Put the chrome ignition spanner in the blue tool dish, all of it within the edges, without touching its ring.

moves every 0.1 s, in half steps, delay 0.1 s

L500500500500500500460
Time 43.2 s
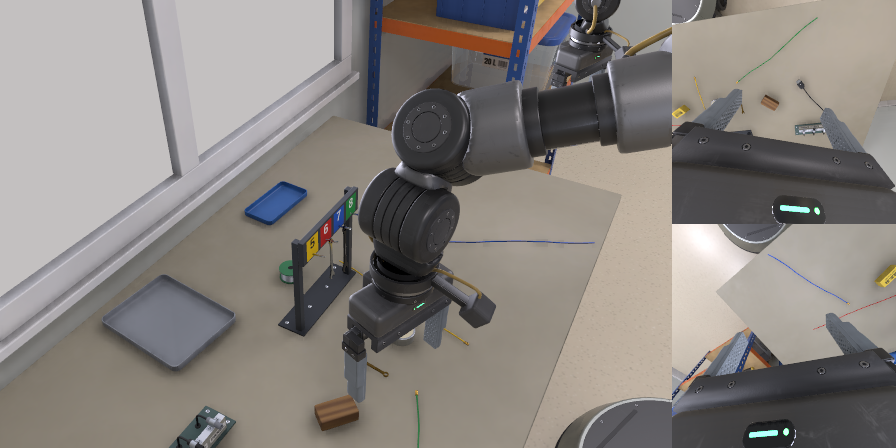C537 R616639528500600500424500435110e677542537 L523642378500600500423500436110e585552373

L497510511503500503460
L492526528507502510460
L485546548514502519460
L480562566521502527460
L480570579524502530465
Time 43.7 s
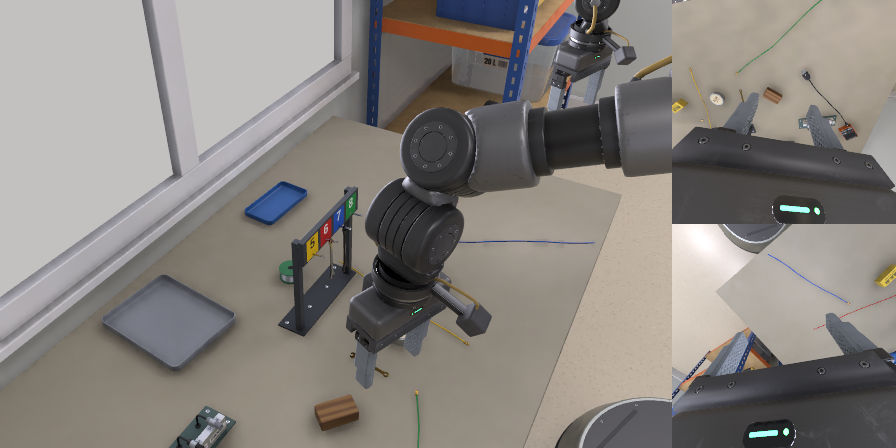C537 R616639528500600500424500435110e677542537 L521648384491599507423498436061e586556368

L480568585524502532500
L482562585524500532500
L485558584526498532500
L491552580526498532500
L496548578526498532500
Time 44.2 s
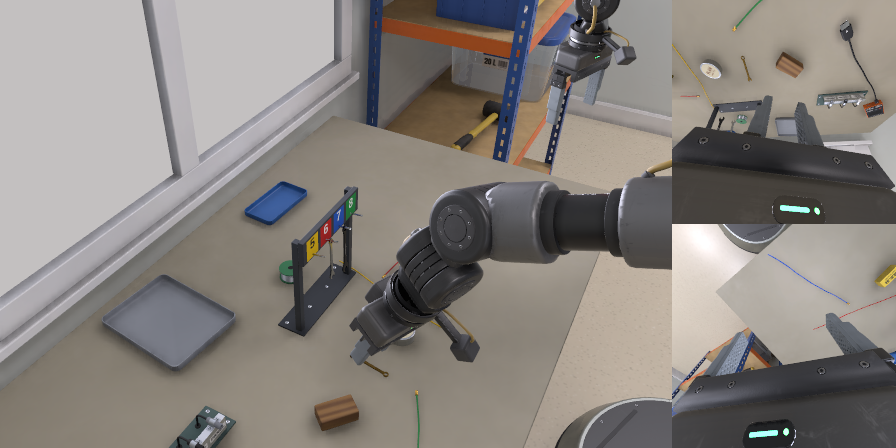C537 R616639528500600500424500435110e677542537 L517664404466590527425491435033e587572355

L500542575528496531500
L505538572528496531500
L508530569528494529500
L512524567528494529500
L513518565530492529500
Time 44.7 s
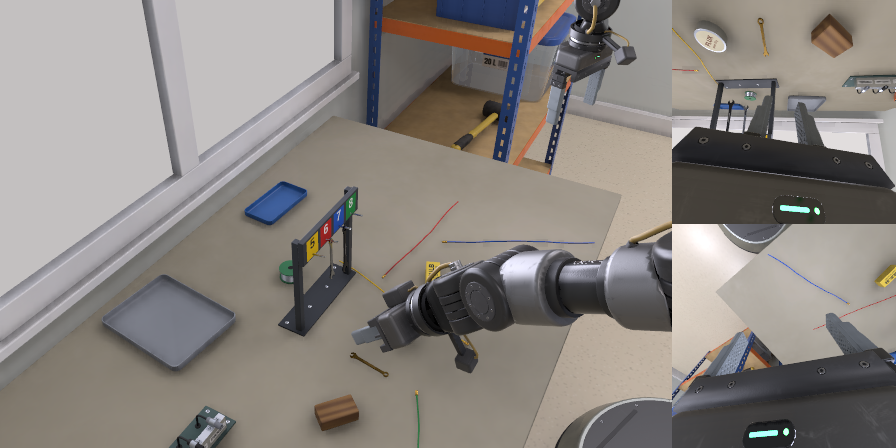C537 R616639528500600500424500435110e677542537 L517674423444570544430488430033e586585351

L515514564529490527500
L515506562529490527500
L514500561528488525500
L511496557526488524500
L507494557525486522500
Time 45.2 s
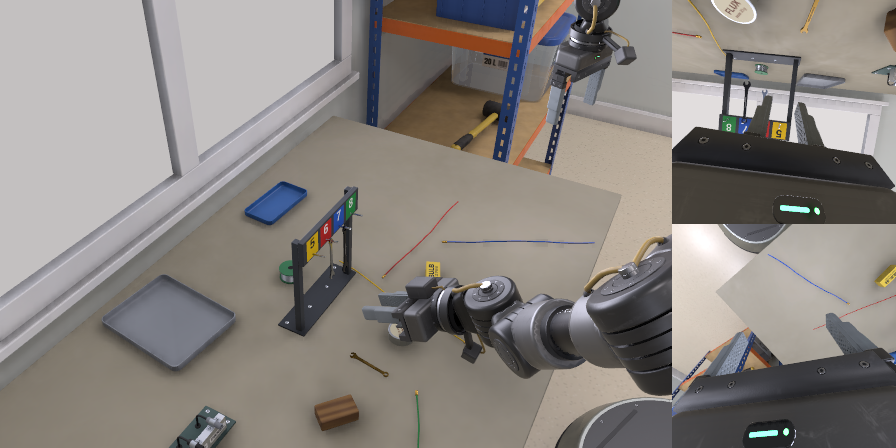C537 R616639528500600500424500435110e677542537 L521676438427544552439492421033e578599355

L493492561525486522500
L476490568526484524500
L466492562523486520500
L464494548515490514500
L473494529507494508500
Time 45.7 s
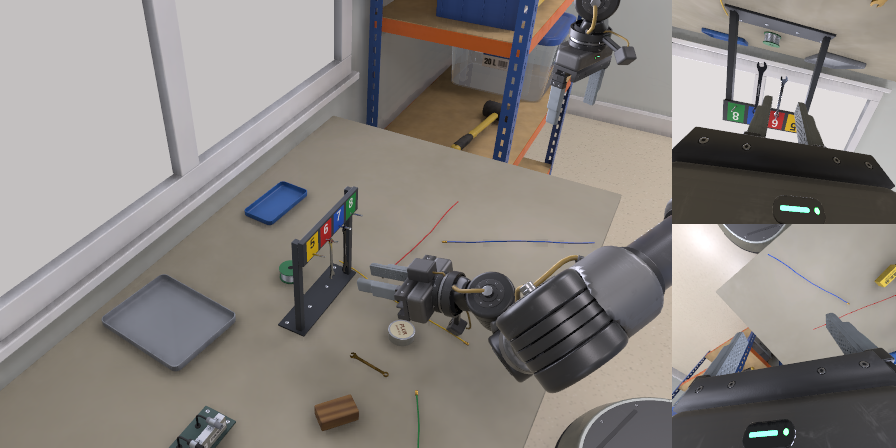C537 R615639528500600500424500435110e677542537 L517674453416521550449500414033e564619371

hold
hold
L500500500
hold
L496500501500500500497
L483500507
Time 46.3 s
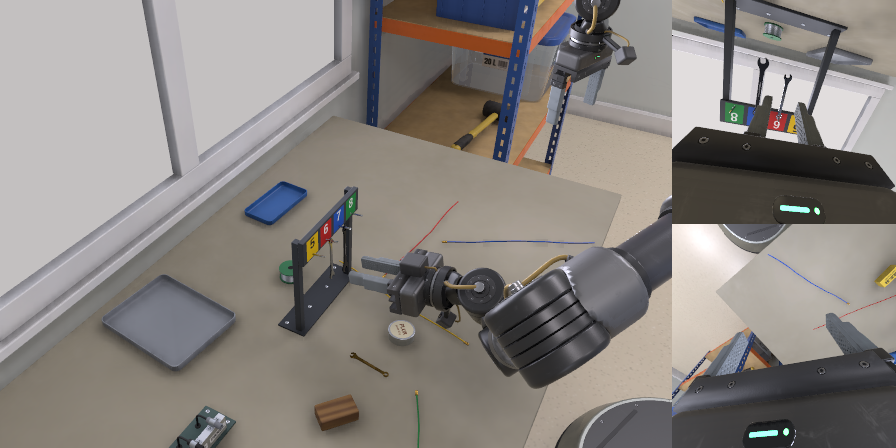C537 R616639528500600500424500435110e677542537 L514673456414518549451500413033e562623375

L469500516501500502495
L463502522
L463500522500500500494
L468500518
L475500514
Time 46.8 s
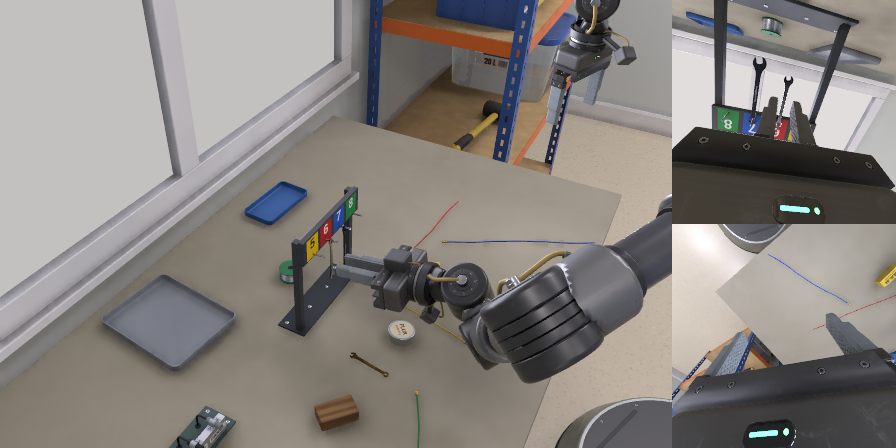C537 R616639528500600500424500435110e677542537 L507674460414517549451500413019e561623377

L484498509
L491498505
hold
L501500502500500500497
L502500499500500500481
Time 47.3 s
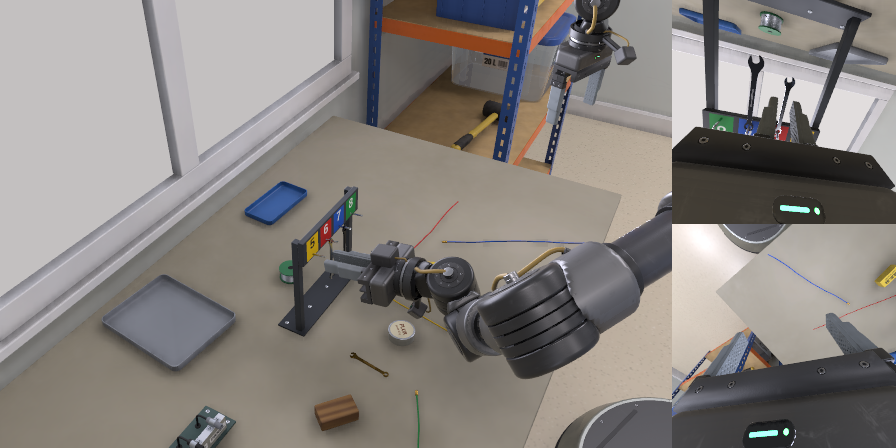C537 R616639528500600500424500435110e677542537 L503673462414517549451500413019e560623378

hold
L500500500
hold
hold
hold
L511498495
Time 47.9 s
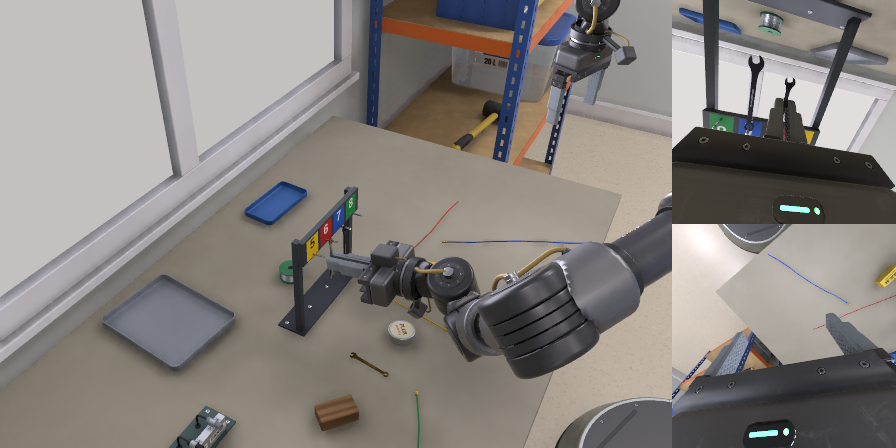C537 R616639528500600500424500435110e677542537 L503673462414517549451500413005e560623378

L521496487
L532494482
L539492478
L544488472499502498500
L546482465499504496500
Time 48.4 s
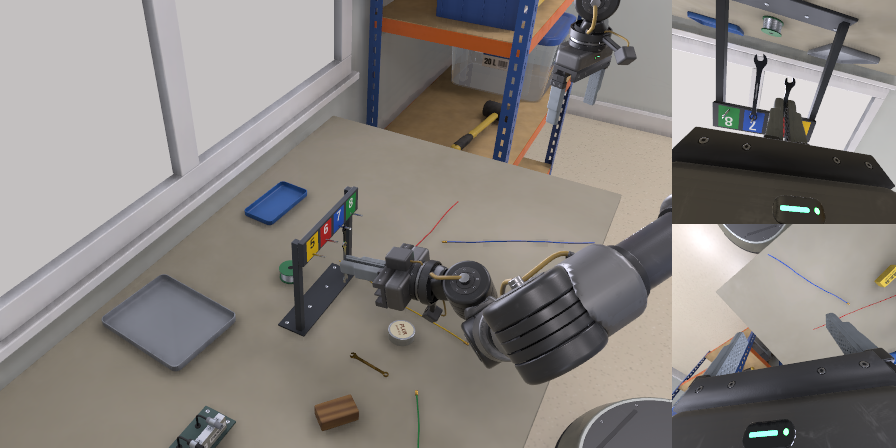C537 R616639528500600500424500435110e677542537 L511672457415518549450500413005e562621375

L552466451499508490500
L558452437498510486500
L553436432497510482500
L542430439494510481500e599382406
L527428452492510481500e604388421
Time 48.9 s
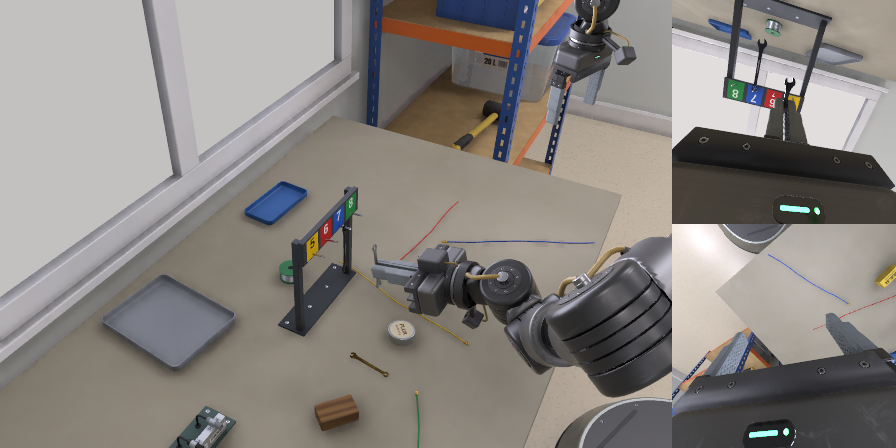C537 R616639528500600500424500435110e677543537 L522662444420527553445504416005e572606360

L514430464490508480500e593394447
L502434480487506479500e566396478
L492436494485502479500e539400505
R501500502 L484440509484500480500e512410526
L475444522484498480500
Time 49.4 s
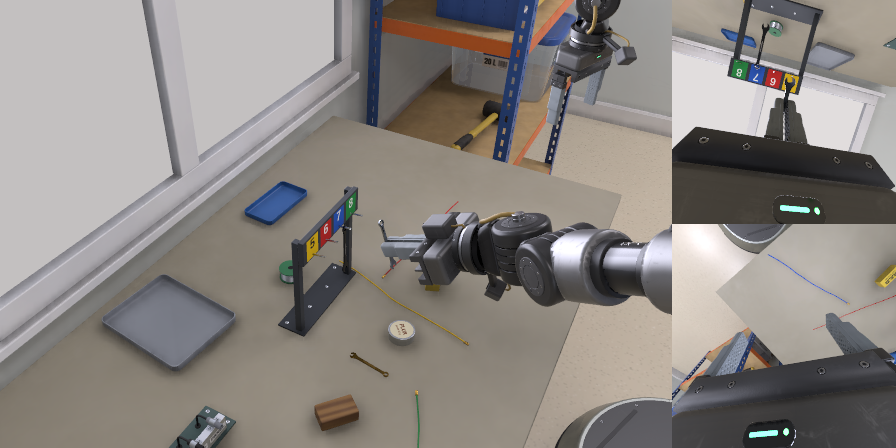C537 R616639528500600500424500435110e677543537 L524645439428545553442505418005e591581350

L469452536484496480500
L466458546484494480500
L461462558484492480500e442446584
L459462565484492482500e442438605
L464470561485492486500e453440602
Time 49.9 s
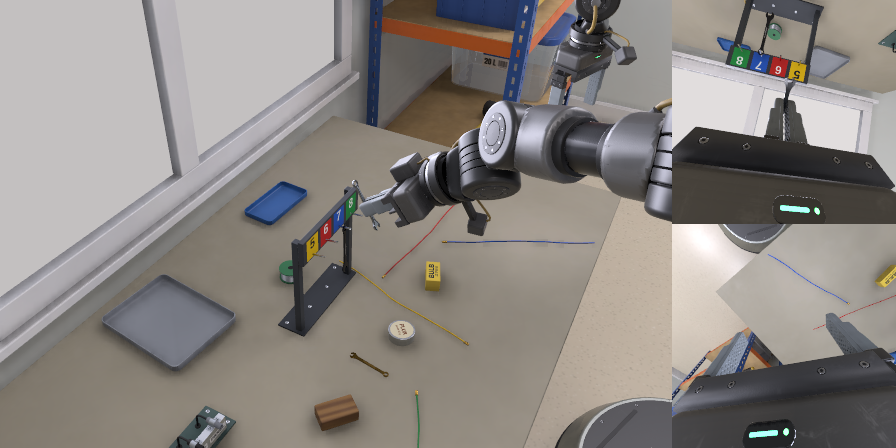C537 R616639528500600500424500435110e677542537 L516635449436564543447503416005e583565364

L475478549488494489500
L488488531494496493500
L495494512
hold
hold
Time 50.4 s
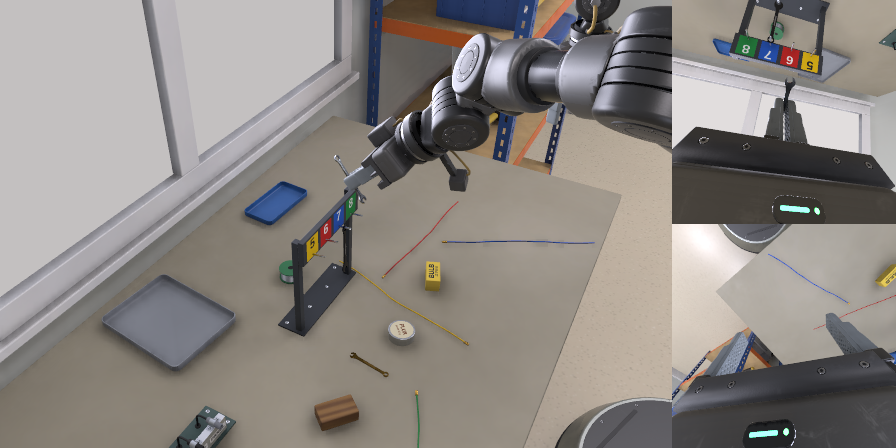C537 R616639528500600500424500435110e677542537 L511631457439571535450500413005e576555381

hold
hold
Re496510516
Re494518529
Re493522531
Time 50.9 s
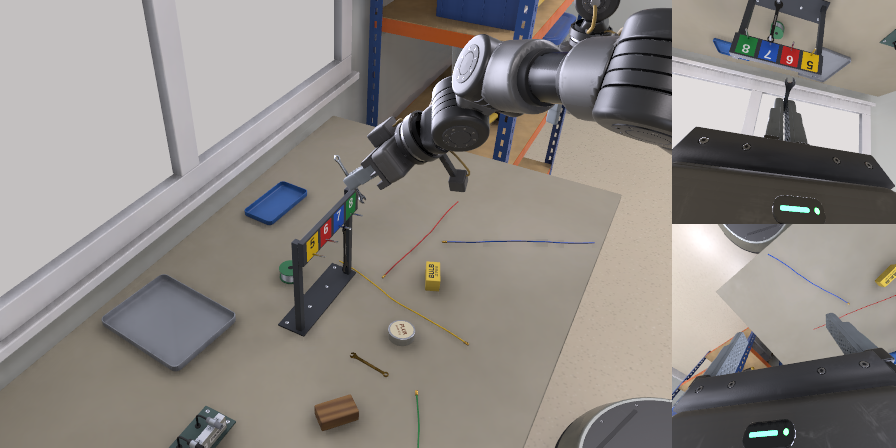C537 R616639528500600500424500435110e677543538 L511631457439571536450500413005e576555381

hold
hold
hold
hold
B505500500
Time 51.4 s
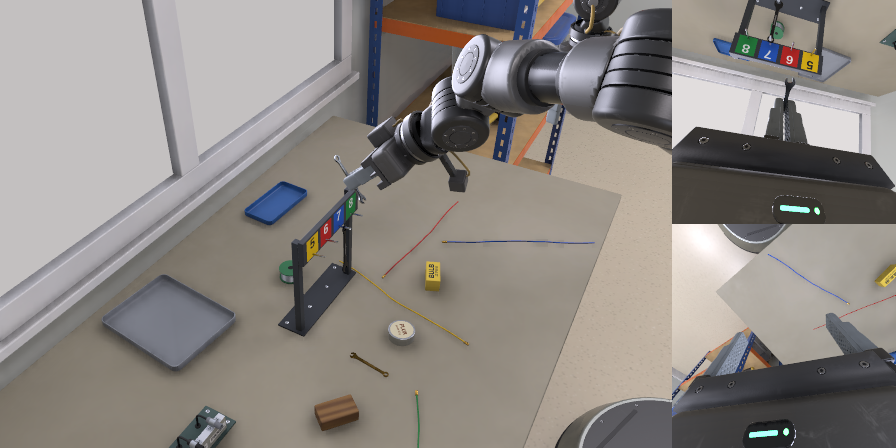C537 R616639528500600500424500435110e676546542 L511631457439571536450500413005e576555381

B515500500
B524500500
B523500500
hold
B503500500
